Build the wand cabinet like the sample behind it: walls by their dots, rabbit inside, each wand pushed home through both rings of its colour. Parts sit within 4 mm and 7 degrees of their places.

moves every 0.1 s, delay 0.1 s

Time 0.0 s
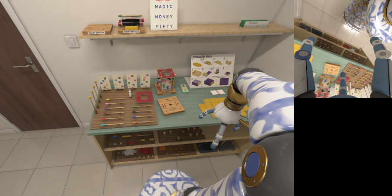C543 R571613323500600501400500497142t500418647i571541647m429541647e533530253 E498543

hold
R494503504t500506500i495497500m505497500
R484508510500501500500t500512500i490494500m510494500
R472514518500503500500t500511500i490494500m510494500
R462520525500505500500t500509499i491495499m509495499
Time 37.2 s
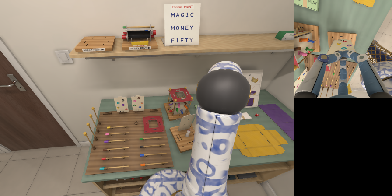C543 R578638359500600501478501402000t500494646i506503646m490506645e535541298 E498543

R500504500
R500500500500500500500
R500499500
hold
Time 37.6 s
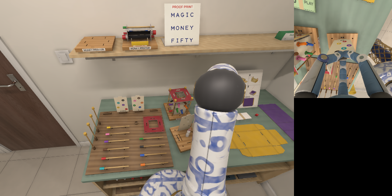C543 R578640359500600501475501403000t500494646i506503646m490506645e535541299 E498543

hold
R498501499500501500500
R496502498500503500500
R495502498500503500500
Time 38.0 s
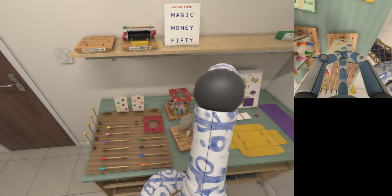C543 R577641359500600501474501404000t500494646i506503646m490506645e535541299 E498543

R496501498500503499500
R498500499
hold
hold
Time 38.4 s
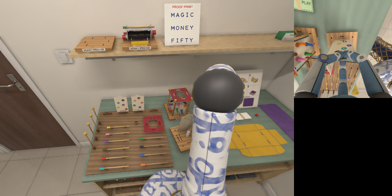C543 R576641358501600501470502405000t500494646i506503646m490506645e534540298 E498543

hold
R500501500501500500500
hold
R500501500
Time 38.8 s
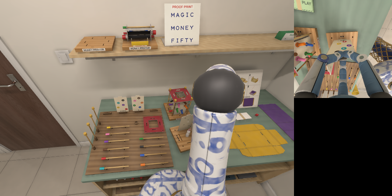C543 R576641358501600502470502405000t500494646i506503646m490506645e534540298 E498543

R500502500
hold
R500502500
R500503500
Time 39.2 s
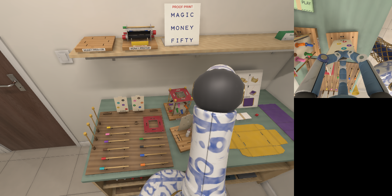C543 R576642358501600502470502405000t500494646i506503646m490506645e534541298 E498543

R500504500
R500504500
R500504500
R500504500
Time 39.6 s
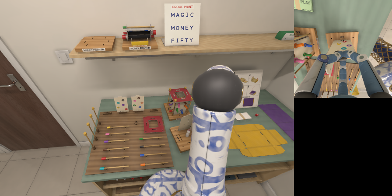C543 R576644358501600502470502405000t500494646i506503646m490506645e534541299 E498543

R500503500
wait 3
Rt500505498i493496496m506497497
Rt500500499i499500500m501500500
Rt500499500i501500500m499500500
Rt500498500i501501500m499501500
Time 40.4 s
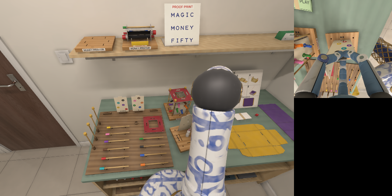C543 R576645358501600502470502405004t500492646i508504647m489506646e534541300 E498543

Rt500498500i502501500m498501500
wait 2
Rt500497500i502502500
hold
Rt500497501i502502500m501500501
Rt500494501i505503500m497502501
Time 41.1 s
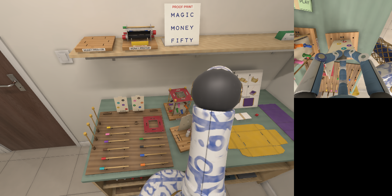C543 R576645358501600502470502405010t500488646i510506646m487507646e534541300 E498543

hold
Rt500496500m498501500
hold
hold
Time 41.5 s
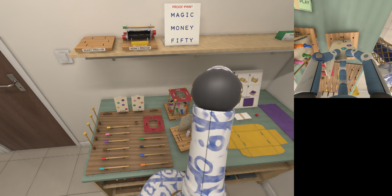C543 R576645358501600502470502405019t500483647i515509646m485509646e534541300 E498543

hold
Rt500497500i502501500m497501500
Rt500496500i503502500m497502500
Rt500497500
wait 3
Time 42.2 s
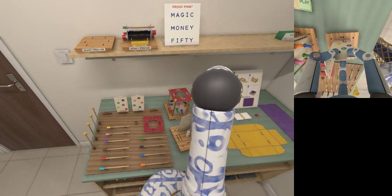C543 R576645358501600502470502405026t500479647i518510647m482510646e534541300 E498543

R500487500t500495500i504502500m495502500
R499475500500498500500
R496476502501485500500i504502500m496502500
R492484506502470500500
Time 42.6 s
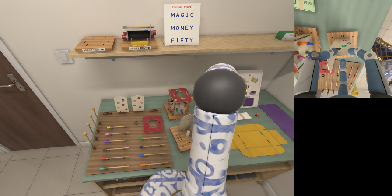C543 R575637359501600503479503402034t500475647i521512647m478512646e534539296 E498543

R486492511503461499500
R481496514503456498500
R479497515504454498500
R479496515504454497500
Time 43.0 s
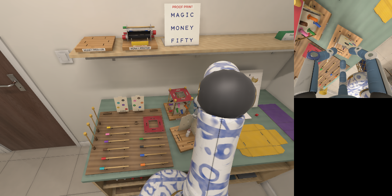C543 R567635364500600508541507409036t500474647i522513647m478513647e535538293 E498543

R479496515504454496500
R478497516504454496500
R479498515504454496500
R479498515504454495500
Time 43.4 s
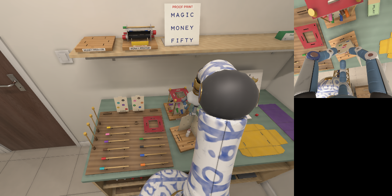C543 R558633371500599514590506457036t500474647i522513647m478513647e535537292 E498543

R479498515504455494500
R479498516504455493500
R479499516504455493500
R478500516504454492500
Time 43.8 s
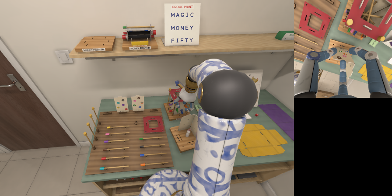C543 R549633378499598519597496523036t500474647i522513647m478513647e535538293 E498543

R478500516504455492500
R477499516505455491500
R476500517505456491500
R475500518504457490500
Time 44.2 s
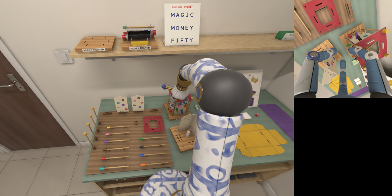C543 R539633385498597525560481577036t500474647i522513647m477513647e535539296 E498543

R475500520504459490500
R475500519504463491500
R478500516504472493500
R484500512503482495500
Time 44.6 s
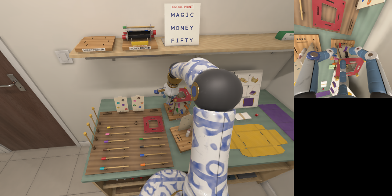C543 R528633393498596529510472595036t500474647i522513647m477513647e534542300 E498543

R491500506501491497500
hold
hold
hold
hold
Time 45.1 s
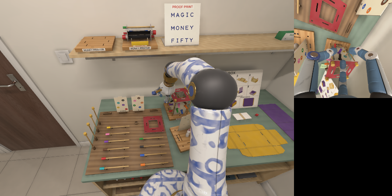C543 R526633395498596529501471596036t500474647i522513647m477513647e533542301 E498543

hold
B500506500
B499517500
B499529500
B499538500
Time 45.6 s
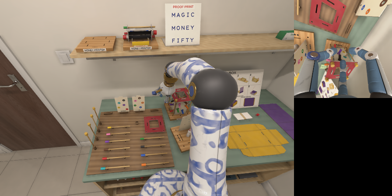C543 R526633395498596529501471596036t500474647i522513647m477513647e531542301 E498543

B499542500
B498542500
B498539500
B499532500
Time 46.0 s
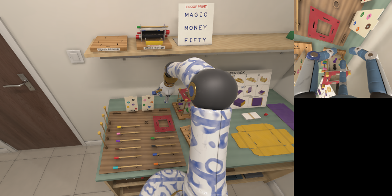C543 R526633395498596529501471596036t500474647i522513647m477513647e532542301 E498543

B500522500
hold
hold
hold
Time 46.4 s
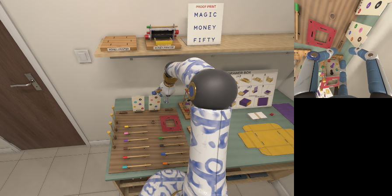C543 R526633395498596529501471596036t500474647i522513647m477513647e534542301 E498543

hold
hold
hold
R494501504501492498500
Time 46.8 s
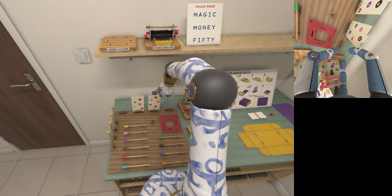C543 R526633395498596529501471596036t500474647i522513647m477513647e533542301 E498543

R487501508502483495500
R482502512503473491500
R479502513504465489500
R478503514504461487500
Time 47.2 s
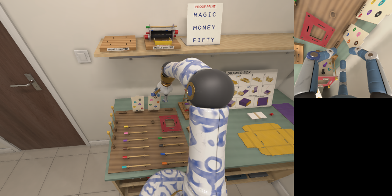C543 R520634399498595532470469590036t500474647i522513647m477513647e533544304 E498543

R479502514504460487500
R480502512504461486500
R482503511505464487500
R487507509504474491500
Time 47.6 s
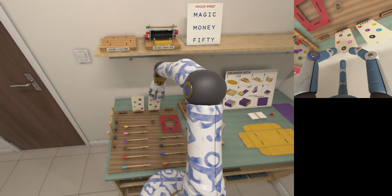C543 R511635404497593536420476555036t500474647i522513647m477513647e532547309 E498543

R495511508502487495500
R499509504501495498500
R500503501
hold
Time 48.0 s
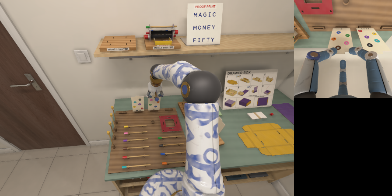C543 R509638407497592538410481538036t500474647i522513647m477513647e532549311 E498543

hold
R500508503t500503500i498499500m502499500
R500515506t500505500i496498500m504498500
R500517507t500505500i496498500m504498500
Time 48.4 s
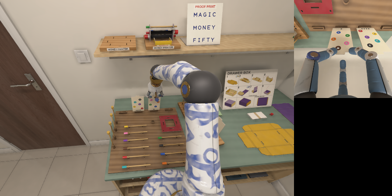C543 R509640408497592538410481539034t500476647i522512647m478512647e532551313 E498543

R500514506500499500500t500504500i496498500m504498500
R500508503t500503499i497498499m503498499
R500503501500500500500t500506498i492495497m508496497
Rt500501499i498499499m502499499
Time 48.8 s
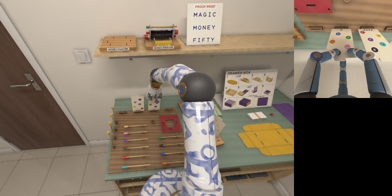C543 R509645410497592538409481538023t500481646i517510646m483510646e532553315 E498543

Rt500504499i495497498m505497498
Rt500502502i499500502m501500502
Rm501499502
Rt500503501i499499502m501499502
